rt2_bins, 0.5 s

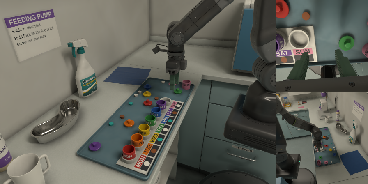R 403 100 959, 0 0 -100, 15 -99 0, 49. Camera 72 831 1371, 51 -71 -49, -83 -56 -5

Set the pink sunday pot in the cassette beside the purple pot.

0 125 46 123 128 128 128 141
